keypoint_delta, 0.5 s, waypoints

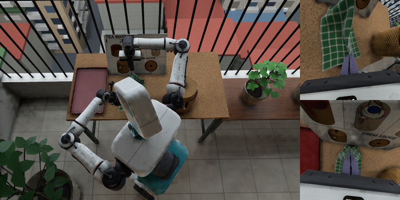R -130 1199 806, -1 100 0, 100 1 2, 2. L -127 1269 594, 54 81 23, 83 -56 1, 2. Base. Camera 1335, 0 90 43, 100 1 0

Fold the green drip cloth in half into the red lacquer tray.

R499488500497501500506500500 L539430486423541502425524502 B500500500
